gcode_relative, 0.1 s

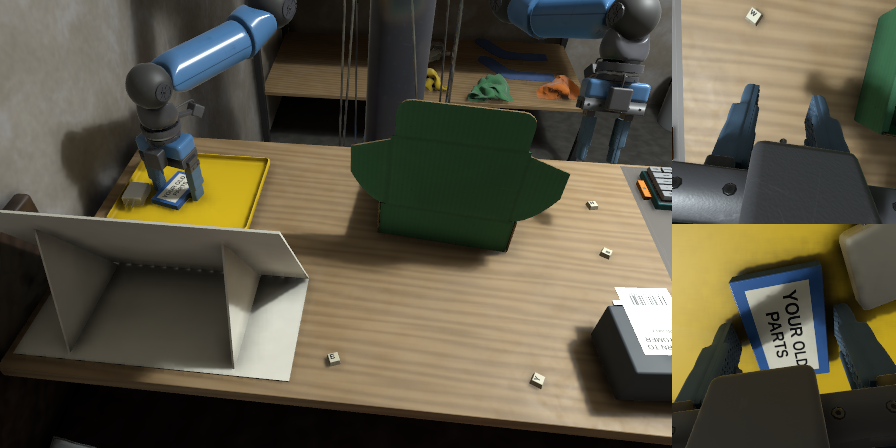R 448 -456 17, 0 0 -100, -32 -95 0, 78. L 471 312 141, 42 -7 -90, -17 -99 0, 40. Base. Camera 1215 -101 683, -71 -4 -70, -5 100 0

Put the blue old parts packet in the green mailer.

T1 G91 G1 X0.0 Y0.0 Z0.0 A0.0 B0.0 C0.0 S74.7
